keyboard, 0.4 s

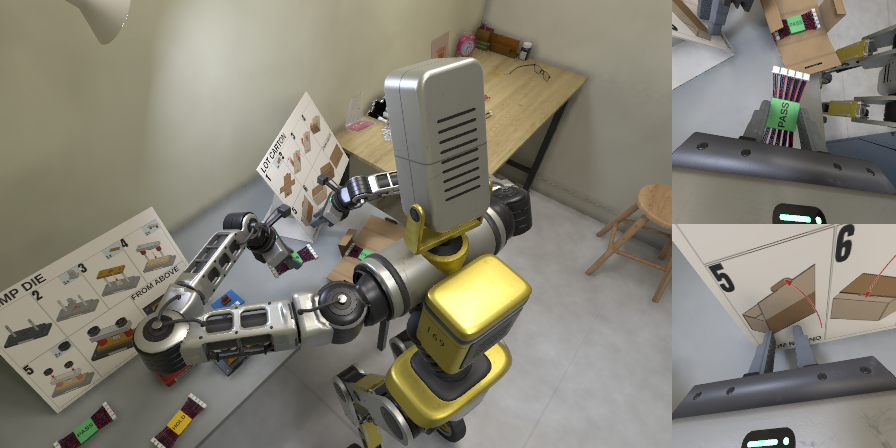R -75 937 879, -61 77 18, 28 0 96, 26. L -123 841 654, 44 86 25, 50 0 -87, 39. Base. Camera 991, -1 74 68, 100 1 0

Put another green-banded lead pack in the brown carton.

R> a34 f3 s6 i1 e1 j3 L> x12
